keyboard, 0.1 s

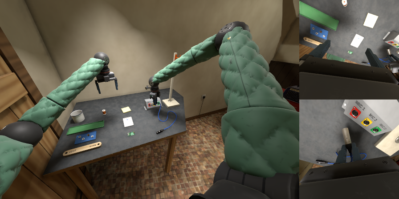R 53 503 778, 8 100 3, 42 -6 91, 18. L -298 325 677, 0 100 0, 85 0 52, 110. Camera 620, 0 51 86, 100 0 0

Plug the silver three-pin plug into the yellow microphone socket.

R> d3 f1 w5 k1 e7 l1 x18
